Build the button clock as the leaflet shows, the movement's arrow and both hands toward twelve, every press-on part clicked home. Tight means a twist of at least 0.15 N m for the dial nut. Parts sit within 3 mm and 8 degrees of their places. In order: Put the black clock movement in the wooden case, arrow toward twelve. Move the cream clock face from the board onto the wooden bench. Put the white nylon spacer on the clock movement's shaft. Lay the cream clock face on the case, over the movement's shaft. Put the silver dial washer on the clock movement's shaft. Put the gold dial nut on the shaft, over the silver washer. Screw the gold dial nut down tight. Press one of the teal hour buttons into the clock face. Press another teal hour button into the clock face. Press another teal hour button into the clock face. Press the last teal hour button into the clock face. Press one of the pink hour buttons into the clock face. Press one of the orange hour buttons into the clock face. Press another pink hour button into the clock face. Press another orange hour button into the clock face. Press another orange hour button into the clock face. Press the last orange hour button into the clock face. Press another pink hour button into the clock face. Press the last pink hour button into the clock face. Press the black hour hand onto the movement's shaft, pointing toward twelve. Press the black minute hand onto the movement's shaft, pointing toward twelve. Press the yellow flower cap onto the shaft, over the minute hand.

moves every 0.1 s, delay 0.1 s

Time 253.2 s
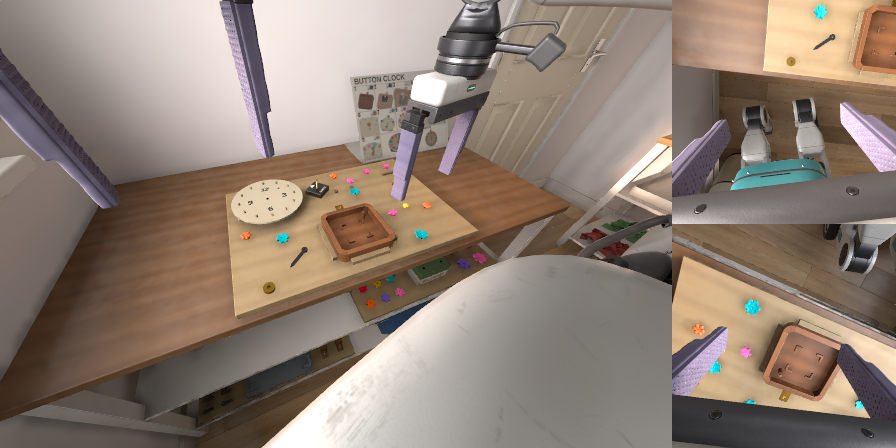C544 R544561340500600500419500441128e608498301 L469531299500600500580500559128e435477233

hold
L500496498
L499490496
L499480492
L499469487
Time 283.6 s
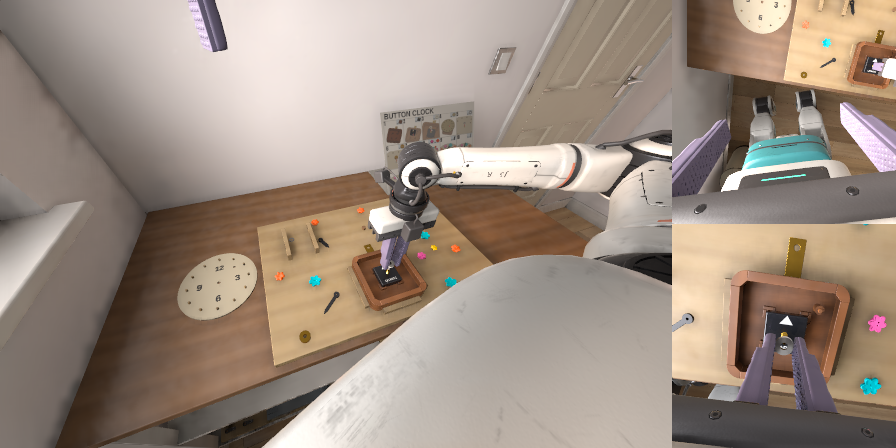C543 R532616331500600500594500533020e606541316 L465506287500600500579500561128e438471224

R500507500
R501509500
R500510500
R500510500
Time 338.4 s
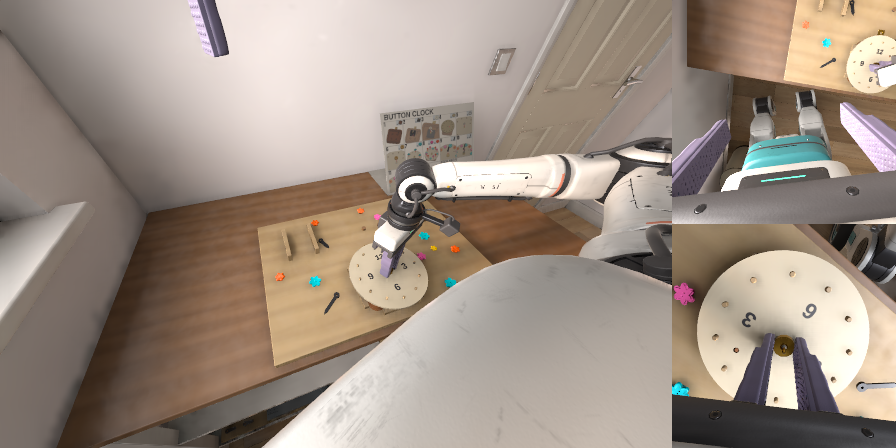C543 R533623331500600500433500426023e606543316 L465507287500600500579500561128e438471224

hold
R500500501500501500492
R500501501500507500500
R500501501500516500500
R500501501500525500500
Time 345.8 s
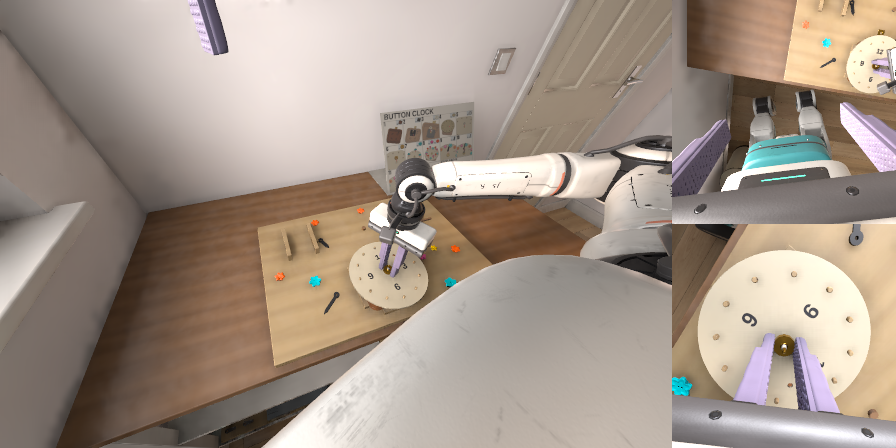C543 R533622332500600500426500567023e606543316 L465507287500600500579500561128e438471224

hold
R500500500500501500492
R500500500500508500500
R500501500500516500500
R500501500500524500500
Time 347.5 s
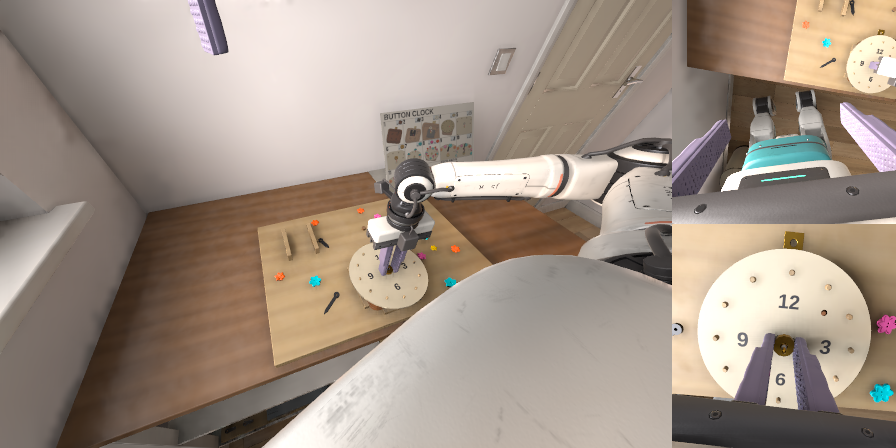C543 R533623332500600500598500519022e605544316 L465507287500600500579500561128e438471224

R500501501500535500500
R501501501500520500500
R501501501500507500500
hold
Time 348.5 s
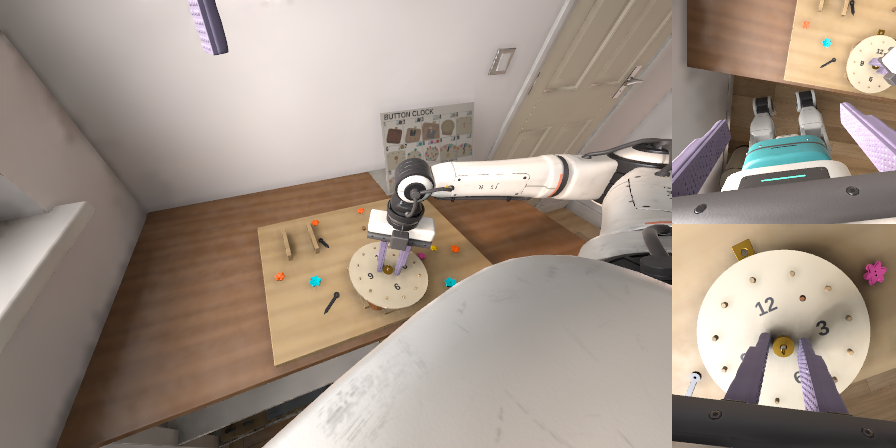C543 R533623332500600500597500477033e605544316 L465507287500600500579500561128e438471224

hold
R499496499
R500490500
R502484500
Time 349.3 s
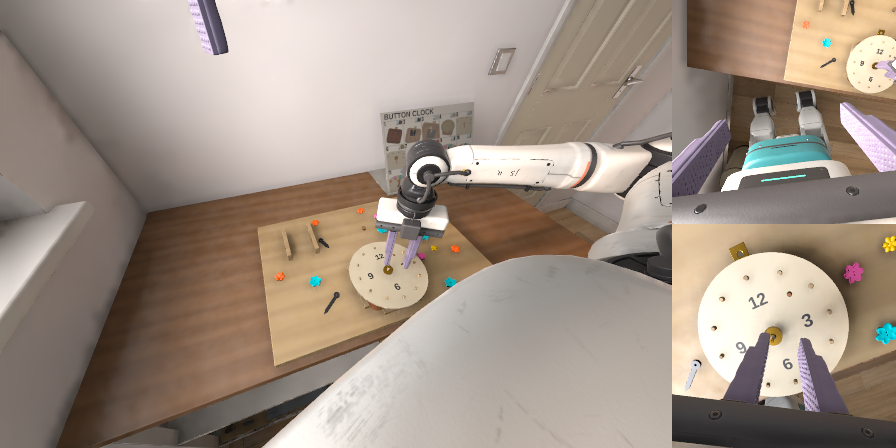C543 R538614331500600499598500479033e609540313 L465507287500600500579500561128e438471224

R545500494496494500500
R546504494496494500500
R546507494496494501500
R544510495497494500500e510482471
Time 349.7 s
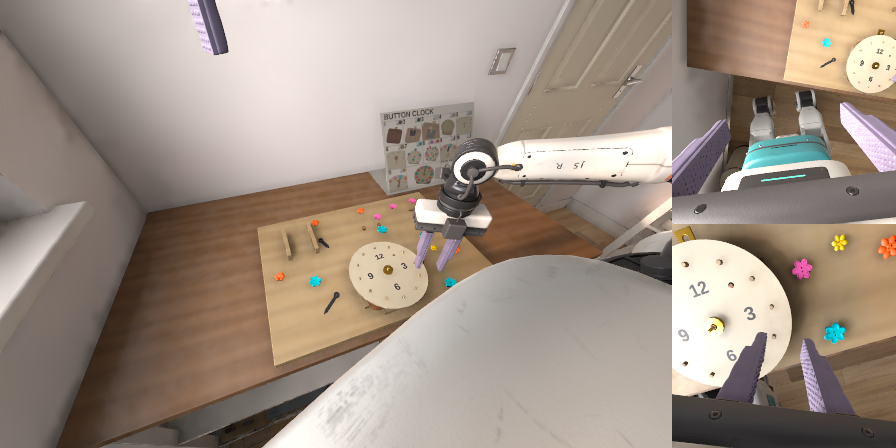C543 R558614329499600493599500488040e619526297 L465507287500600500579500561128e438471224

R540514495497494500500
R529515497498496500500
R516514498
R506510499500499499500
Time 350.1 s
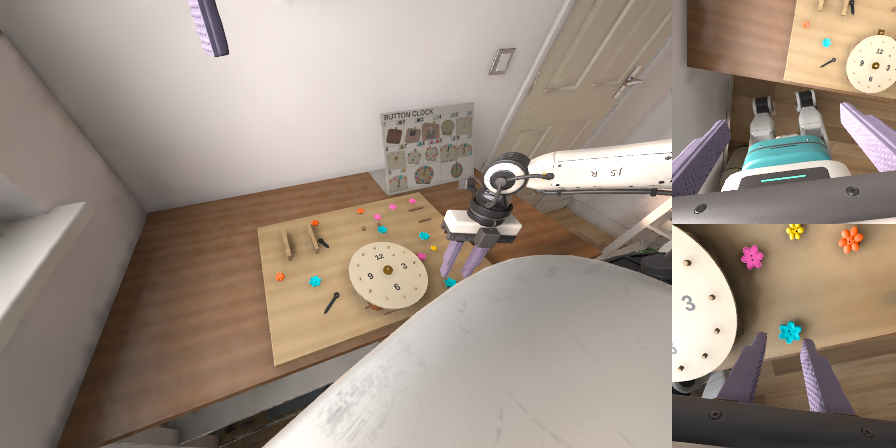C543 R573621327499599490600501495040e622520287 L465507287500600500579500561128e438471224

hold
hold
R500500500
R500500500
R500503500
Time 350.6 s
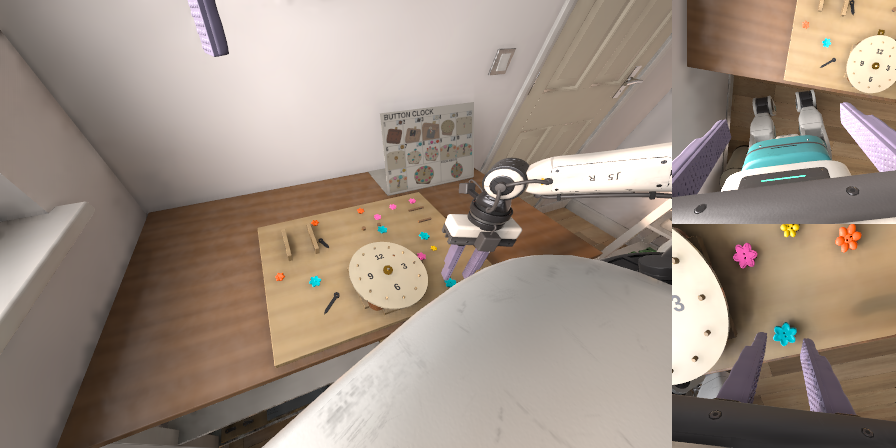C543 R574622327500599490600500495040e622520288 L465507287500600500579500561128e438471224

R500508500500499500500
R500513500500498500500
R501517500500498500500
R501516500500498500500
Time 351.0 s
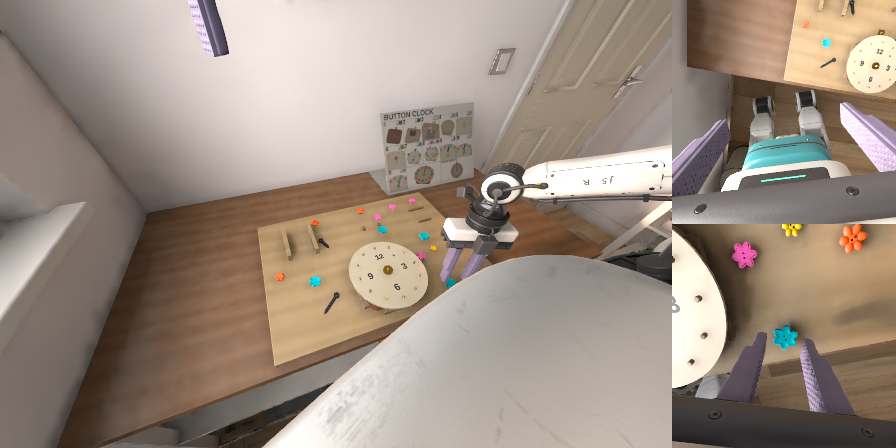C543 R574626327500599490600500497040e621520289 L465507287500600500579500561128e438471224

R500510500
R500505500
hold
hold
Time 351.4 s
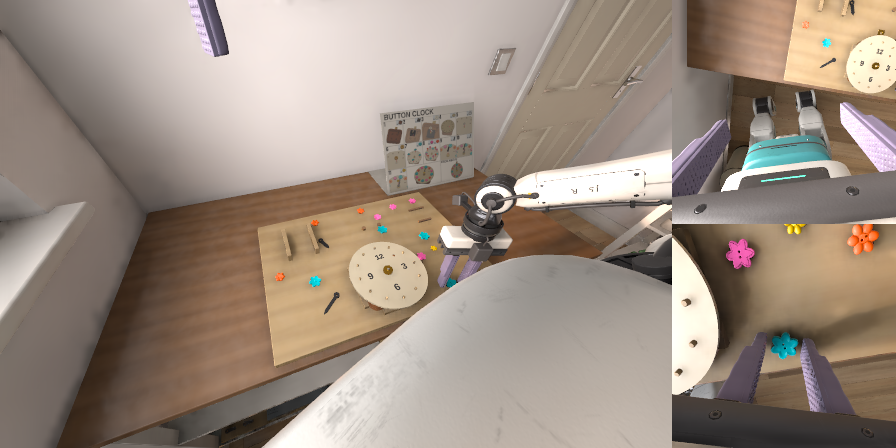C543 R574631327500599490600500499040e620522292 L465507287500600500579500561128e438471224

R500500500500500500479
hold
hold
hold
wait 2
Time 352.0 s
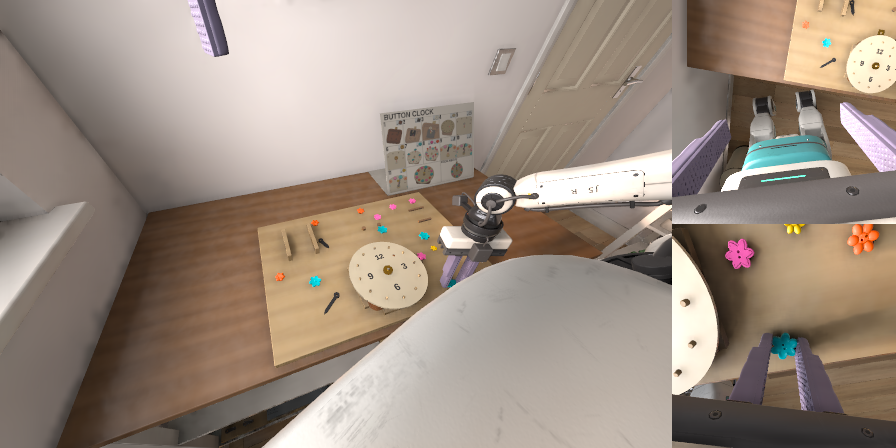C543 R574631327500599490600500499027e620522292 L465507287500600500579500561128e438471224

hold
R500500500500500500491
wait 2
R500492500
R497483499
R487474495500502500500
R476469491500504500500
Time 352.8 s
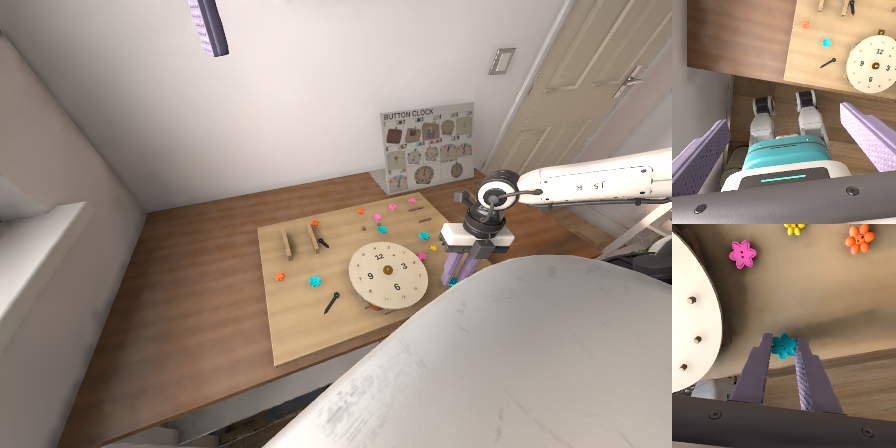C544 R574627326500599490600500497027e621520289 L465507288500600500580500560128e437471225

R465474486499505500500
R458484483499506500500
R454492482499507501500
R454497482500507501500
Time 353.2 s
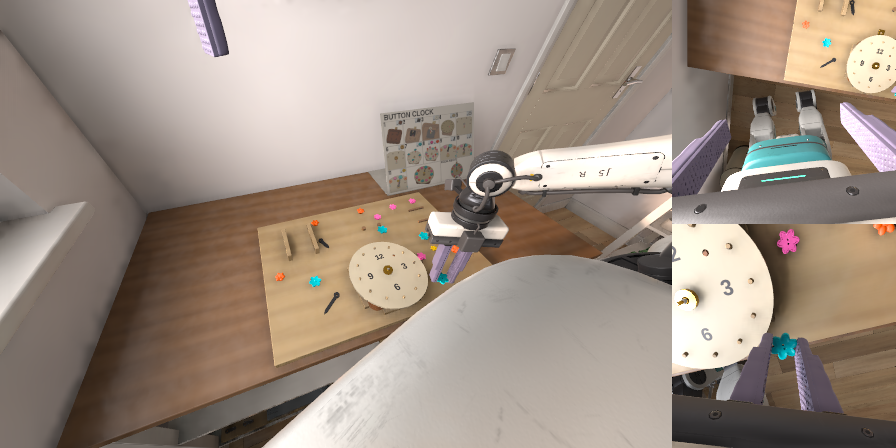C543 R559616321500599490600499491027e620522293 L465507287500600500579500561128e438472224

R459502484500506500500
R466505487500505500500
R480508493499503501500
R492509497
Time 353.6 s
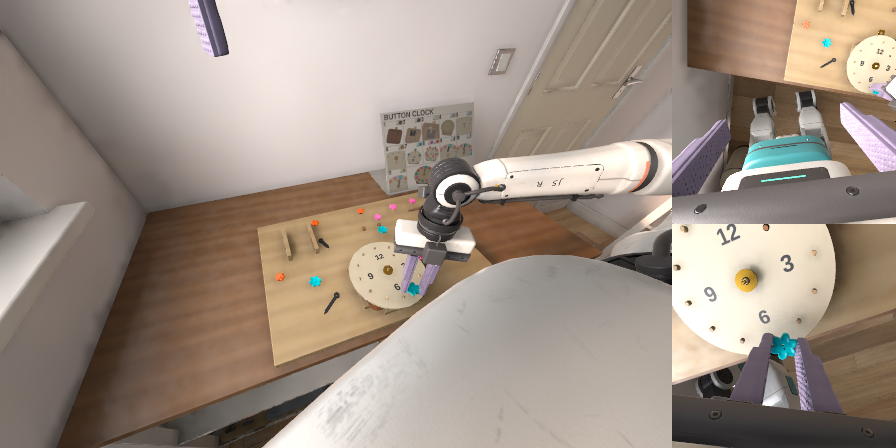C543 R541616314499600490598499482027e614533306 L465507287500600500579500561128e438471224

R498505499500501501500
hold
hold
hold
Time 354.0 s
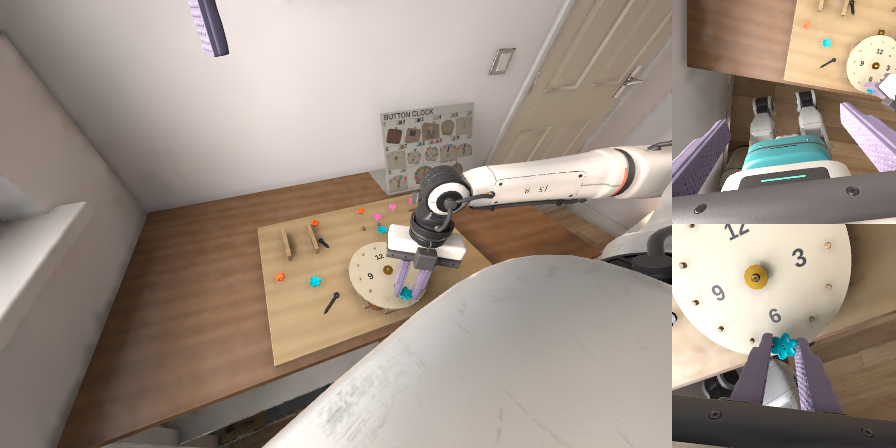C543 R539619313497599490598500480027e613535308 L465507287500600500579500561128e438471224

R500502501
R500504501
R500505501
R500505501
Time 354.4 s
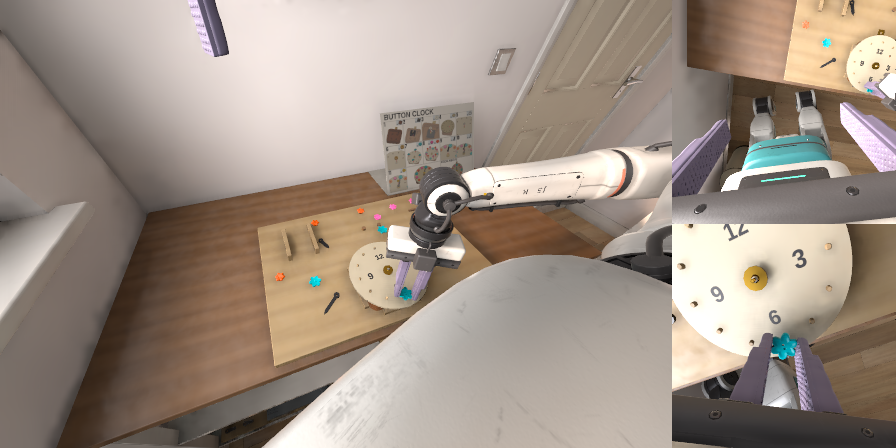C543 R539620313498599490598500480027e613535308 L465507287500600500579500561128e438471224

R500506500
R500507500
R500507500
R500506500
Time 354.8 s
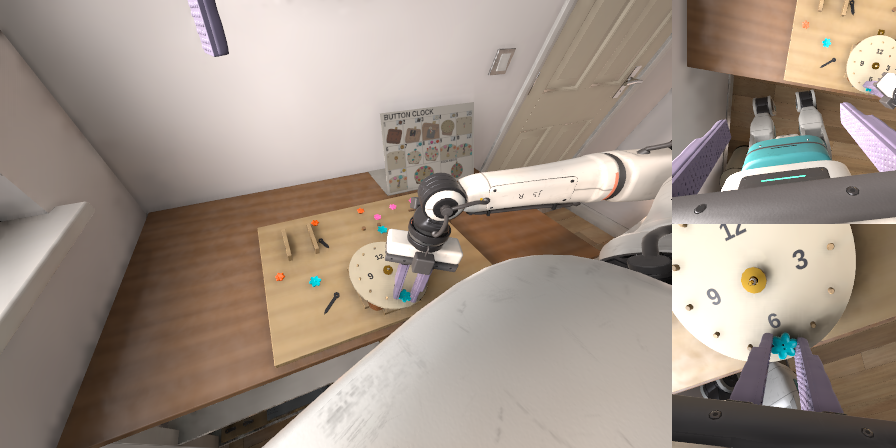C543 R539622313498599490598500480027e612536309 L465507287500600500579500561128e438471224

R500506500
hold
R500503500500500500500
R500500500
R500499500
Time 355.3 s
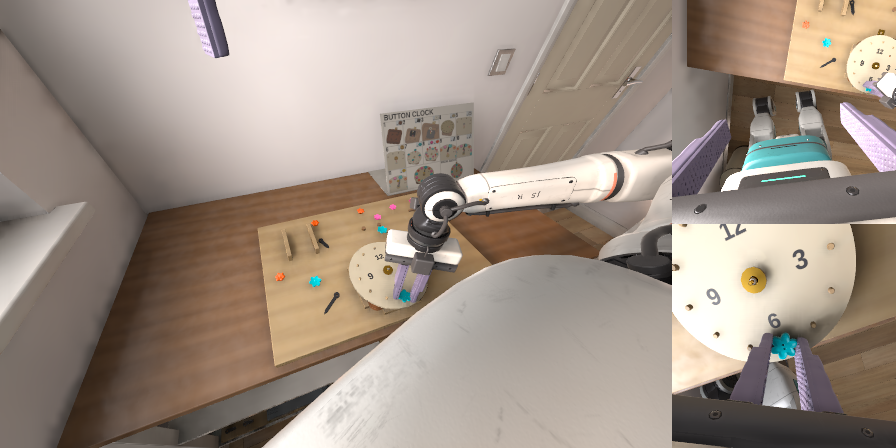C543 R539622313498599490598500480027e612536309 L465507287500600500579500561128e438472224

R500497500
hold
hold
hold
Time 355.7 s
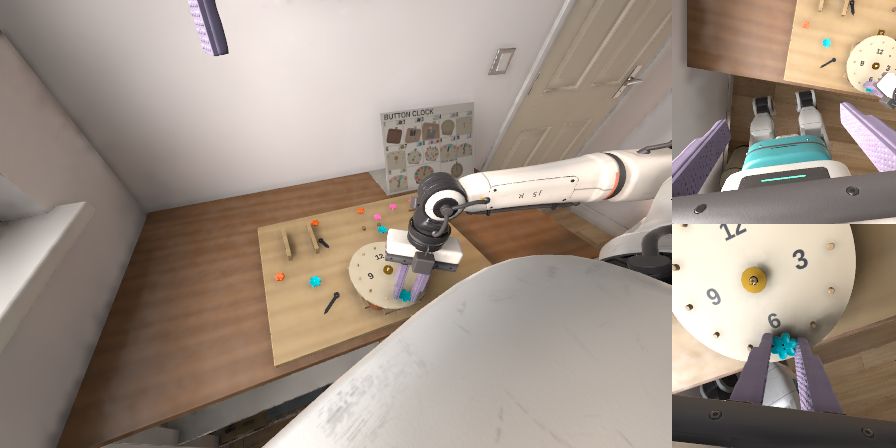C543 R539622313498599489598500480027e612536309 L465507287500600500579500561128e438471224

R500500500
R499502499500500500510
R499501499500500500509
hold
R500500500
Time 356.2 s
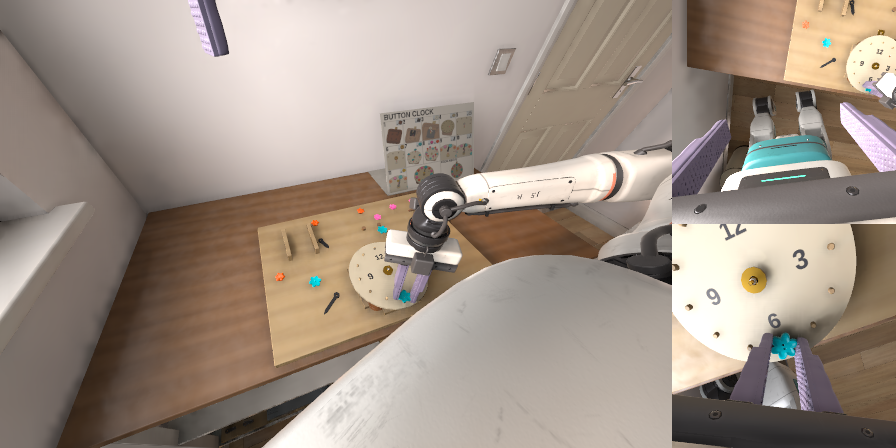C543 R539622313498599490598500480027e612536309 L465507287500600500579500561128e438471224

R500499500
R500494500
R497488501
R483487505501500500500
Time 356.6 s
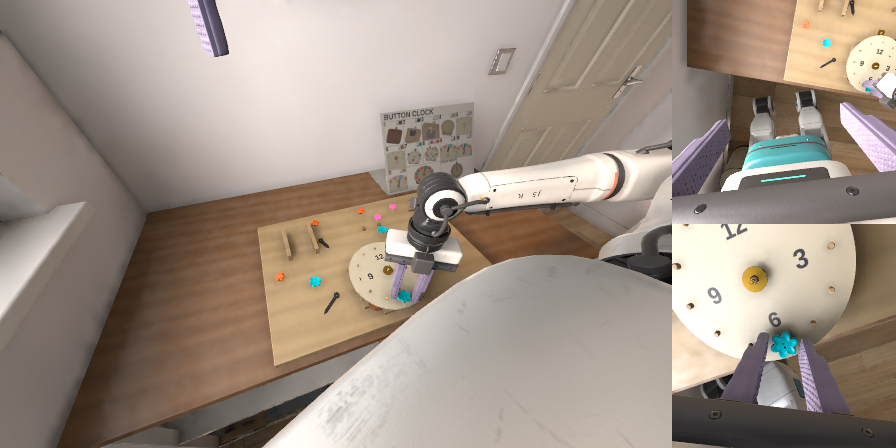C543 R539621313498599490598500481036e612536309 L465507287500600500579500561128e438471224

R469489509502500499504
R459493512502500499500
R453496514503500500500e455533535
R451499514503500500500e450528532
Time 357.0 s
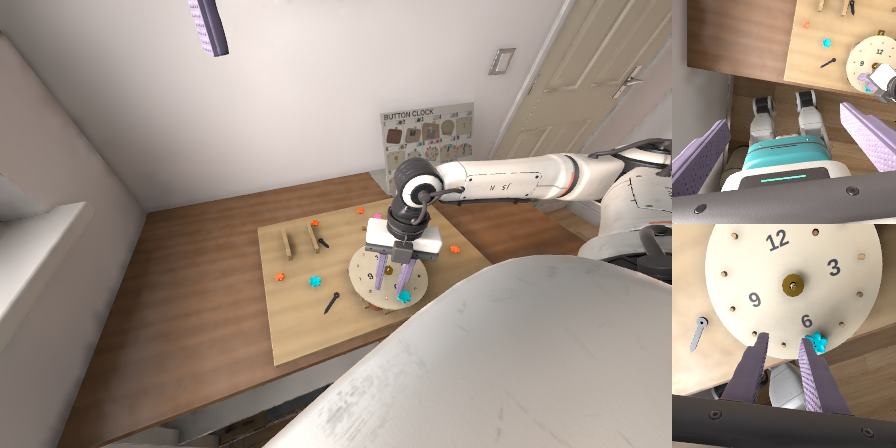C543 R527616316499600492598500481036e603546318 L465507287500600500579500561128e438471224

R451500514503499499500e447523528
R450503514503499499500e447521522
R450504515503500500500
R453507514503500500500
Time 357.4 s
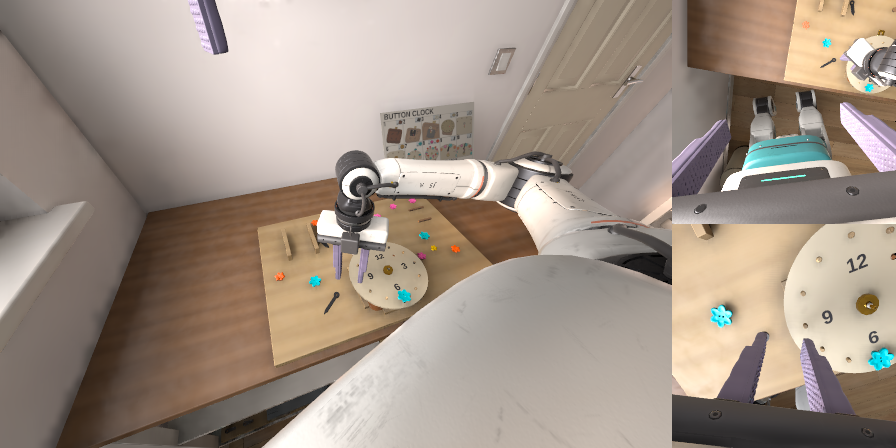C543 R504616323500600496598499481040e579557331 L465507287500600500579500561128e438471224

R459511512503500500500
R473512508503500501500
R486512504
R495508502
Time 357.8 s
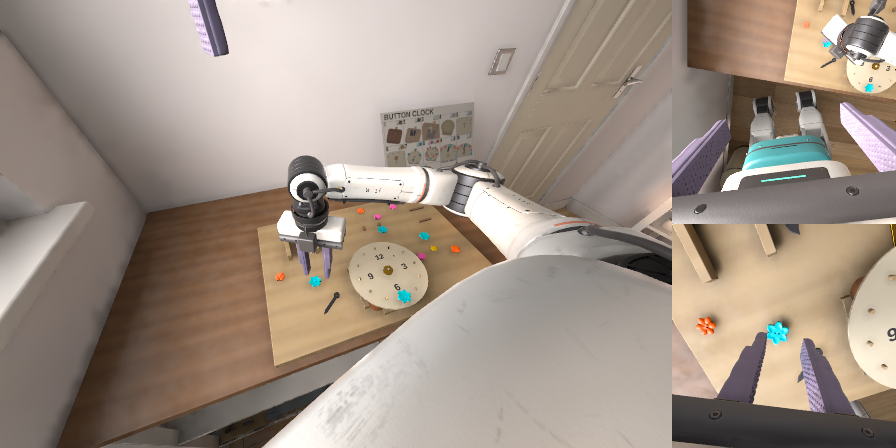C544 R487620328501600499598499480040e561562334 L465507288500600500580500560128e437471225

hold
hold
hold
R501506499
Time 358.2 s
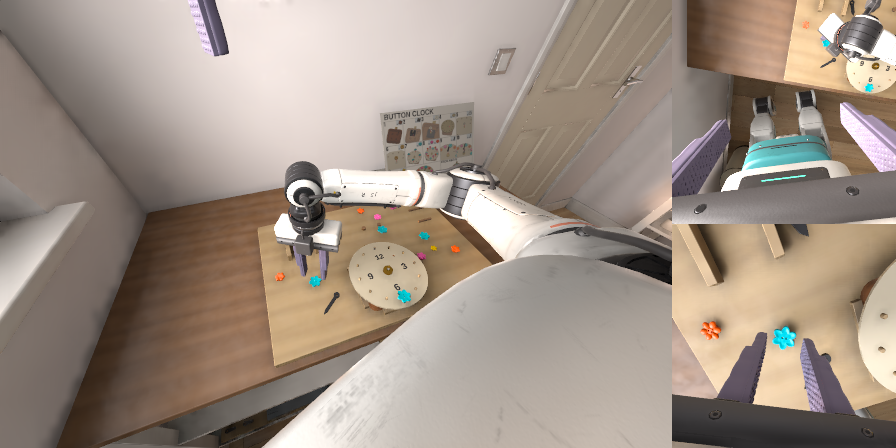C543 R486622328500600500598500481040e560563334 L465507287500600500579500561128e438471224

R500512499500501500500
R500515499
R500517499500501500500
R500513499500501500500
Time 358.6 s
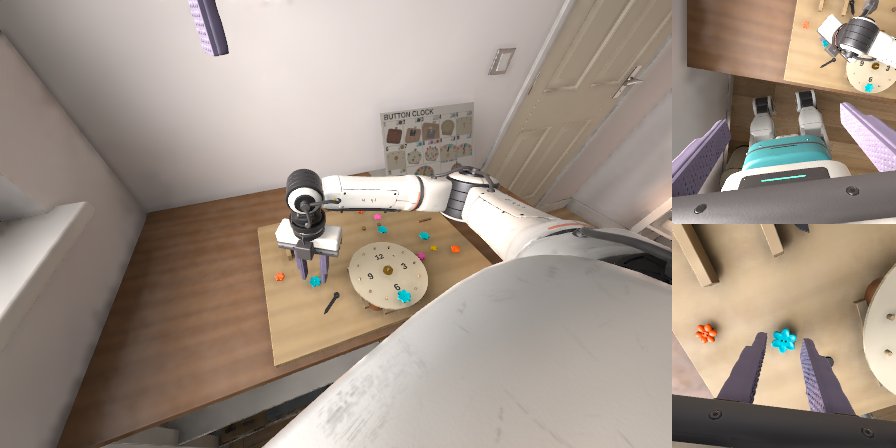C543 R486627328500600500598500480040e560565333 L465507287500600500579500561128e438471224

R500508500
hold
hold
R500500500500500500480
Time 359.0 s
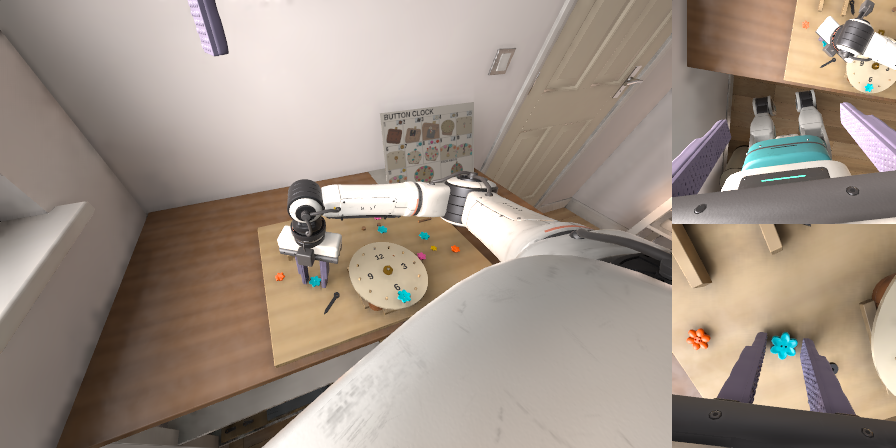C543 R486631328500600500598500479040e561567333 L465507287500600500579500561128e438471224

hold
hold
hold
hold
hold
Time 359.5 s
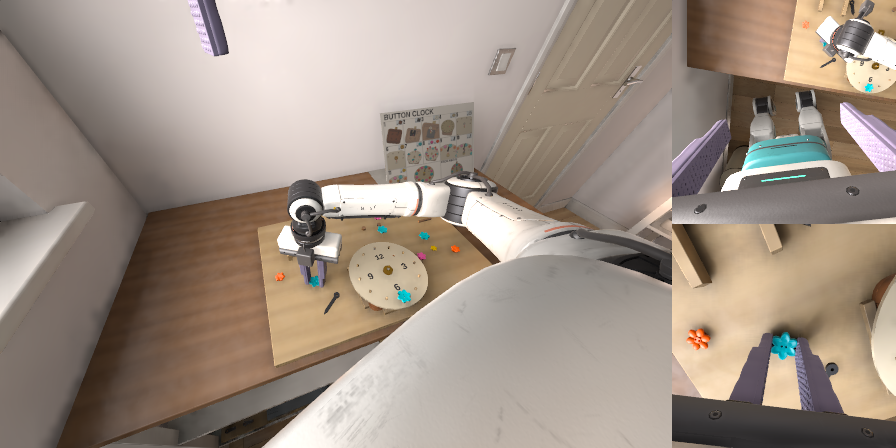C543 R486631328500600500598500479027e561567333 L465507287500600500579500561128e438471224

R500500500500500500491
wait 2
R501492500
R505483500
R518476499
R532473497
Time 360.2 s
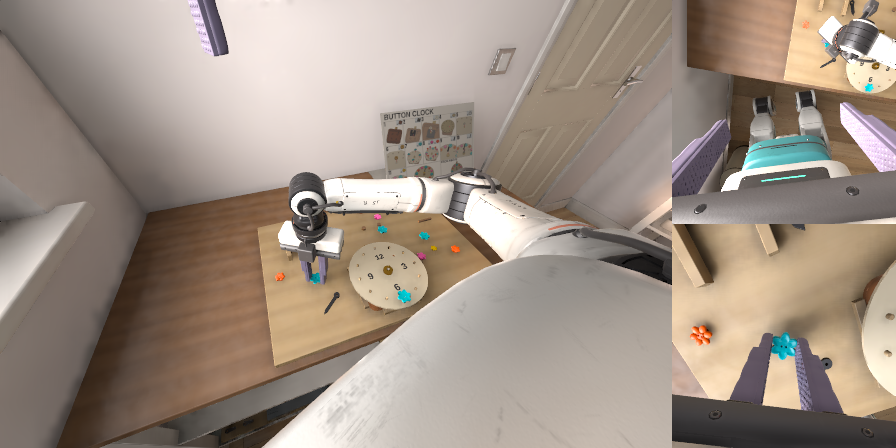C543 R488626327500600500598500479027e561565333 L465507287500600500579500561128e438471224

R541477496
R546483496
R544491496499499499500
R537498496
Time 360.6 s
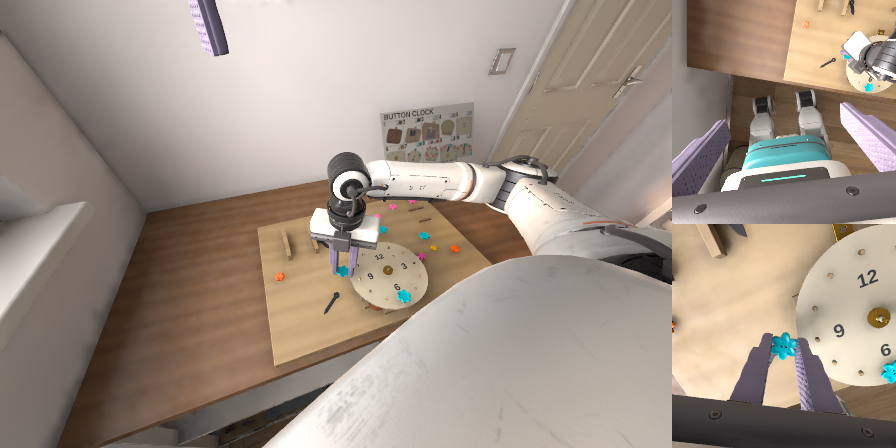C543 R506616326499600501598501480027e579558331 L465507287500600500579500561128e438471224

R522505497
R508508499
R502506500
R500502501
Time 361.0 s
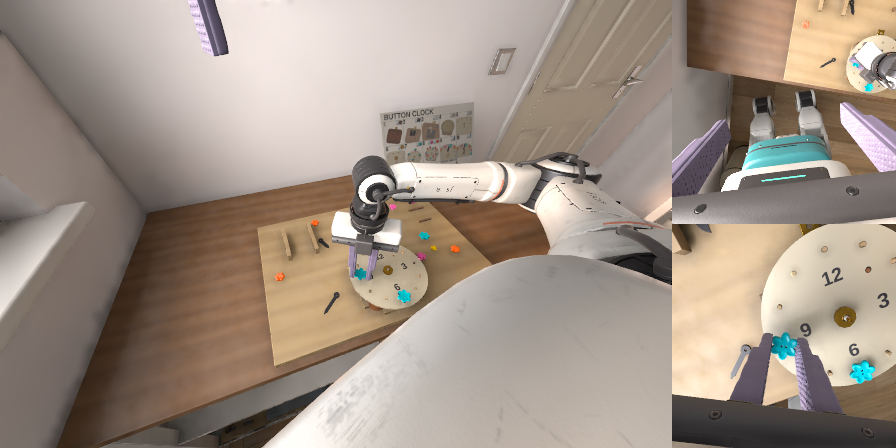C543 R514618325500600500598500480027e589554327 L465507287500600500579500561128e438472224

hold
hold
R500502500
R500503500
R500504500
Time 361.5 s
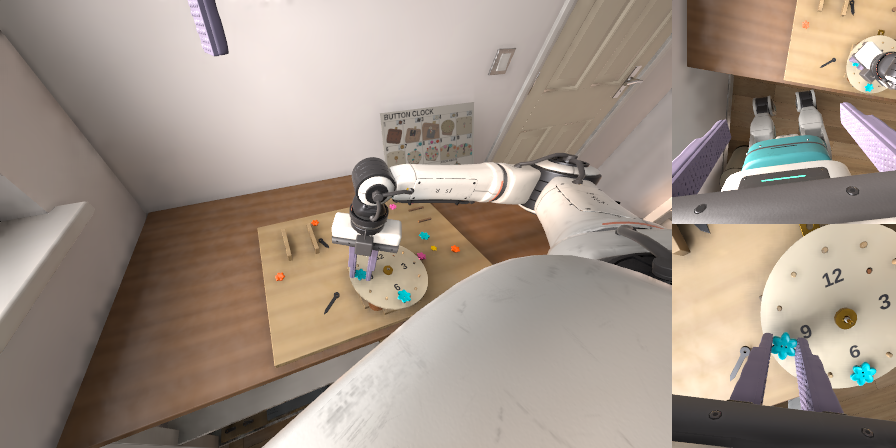C543 R514619325500600500598500480027e589555327 L465507287500600500579500561128e438471224

R500505499
R500506500
R500507500
R500508500
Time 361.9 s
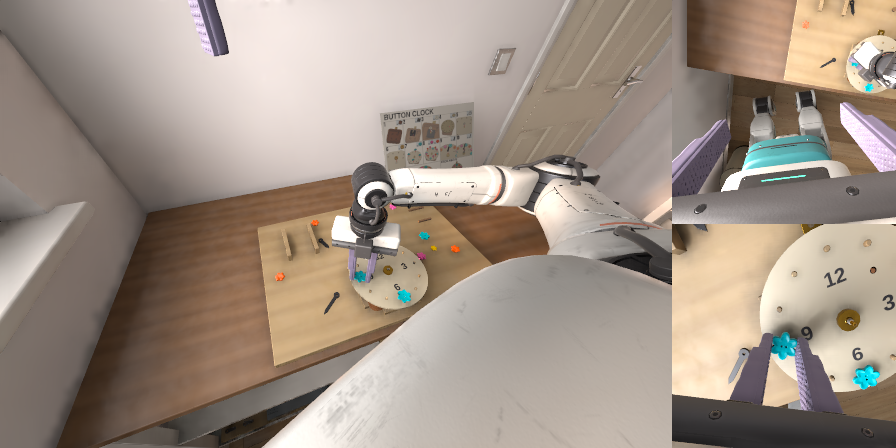C543 R514622325500600500598500480027e589555326 L465507287500600500579500561128e438471224

R500507500
hold
R500505500500500500500
R500503500
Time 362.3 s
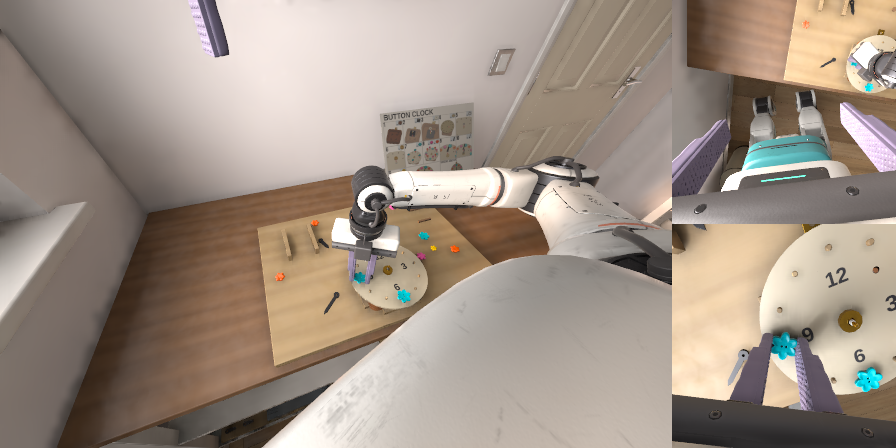C543 R514623326500600500598500480027e589556327 L465507287500600500579500561128e438472225

R500500500
R500498500
R500497500
hold
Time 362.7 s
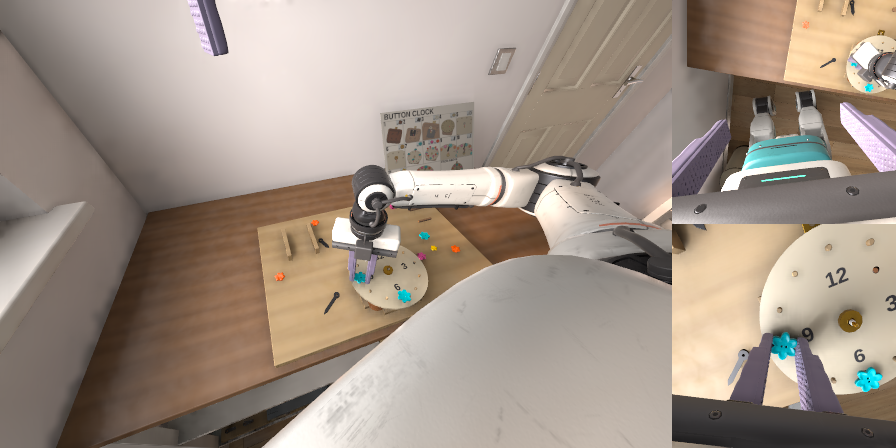C544 R515622325500600500598500479027e590555325 L465507288500600500580500560128e437471225

hold
R500498500
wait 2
R500500500
R500502500500500499510
R500501500500500499509
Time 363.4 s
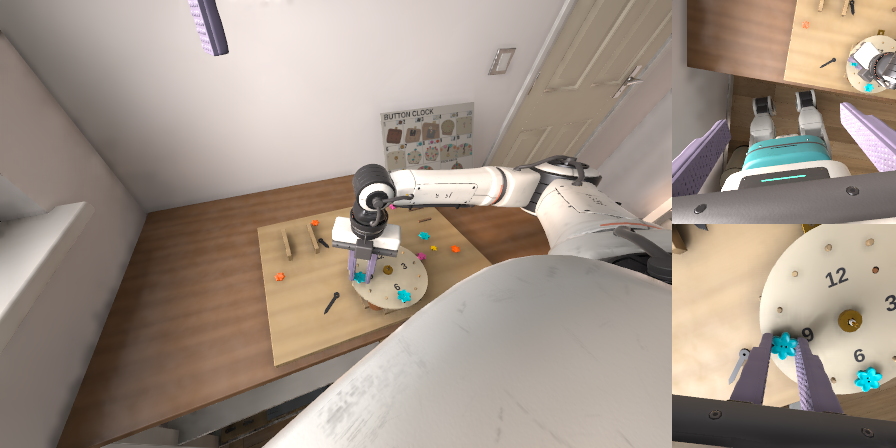C543 R514622325499600500598501480027e590555326 L465507287500600500579500561128e438471224

hold
hold
hold
hold
